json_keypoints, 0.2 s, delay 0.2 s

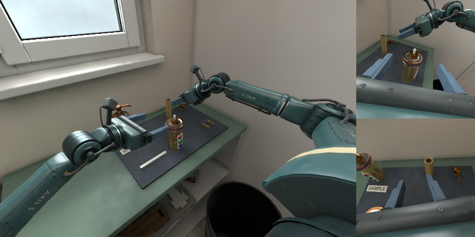R 613 -350 171, 74 33 -58, 41 -91 0, 46. L 481 -177 200, 32 -92 -24, -94 -33 0, 96. Base. Head -31 36. Camera 104 -45 500, 69 -42 -59, -51 -86 0
{"right": {"points": [523.7, -390.4, 240.4, 599.6, -320.0, 171.2, 626.7, -380.4, 171.2]}, "left": {"points": [442.4, -67.3, 229.3, 426.0, -196.4, 200.5, 535.5, -158.2, 200.1]}, "base": [0.0, 0.0, 0.000], "head": [-0.540, 0.626]}

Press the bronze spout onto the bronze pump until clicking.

{"right": {"points": [579.4, -422.2, 204.5, 669.1, -372.1, 134.4, 681.5, -437.0, 135.0]}, "left": {"points": [442.4, -67.3, 229.1, 425.9, -196.4, 200.4, 535.5, -158.3, 200.0]}, "base": [-0.2, -0.1, 0.000]}
